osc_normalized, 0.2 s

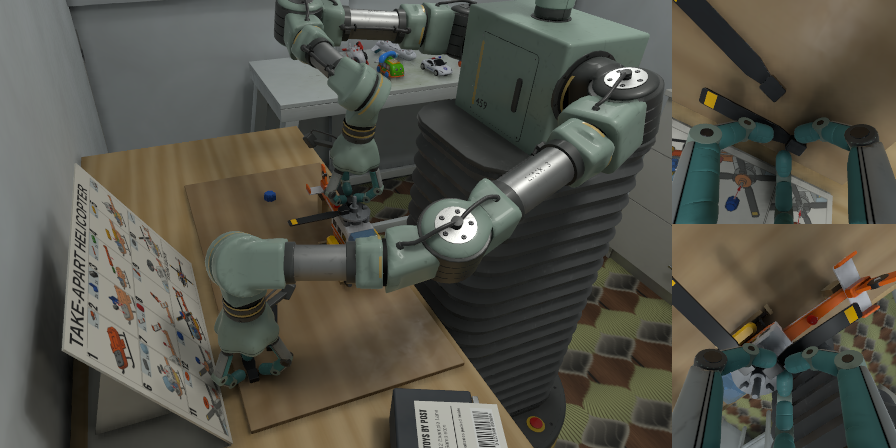R 382 -51 125, 3 -14 -99, -92 -38 2, 13, tips 0 -18 133, 9 5 130, -13 8 133. L 655 202 12, 0 -7 -100, -86 51 -4, 27, tips 0 21 133, 19 -10 132, -19 -11 132. Base. Camera 734 745 686, -31 -75 -58, -93 37 2

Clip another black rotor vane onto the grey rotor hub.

[0.000, 0.000, 0.000, 0.000, 0.000, 0.000, 0.99, 0.000, 0.000, 0.000, 0.000, 0.000, 0.000, 0.000, 0.000, 0.000, 0.000, 0.000, 0.000, 0.000, 0.000, 0.000, 0.62, 0.000, 0.000, 0.000, 0.000, 0.000, 0.000, 0.000, 0.000, 0.000, 0.000, 0.000, 0.000]
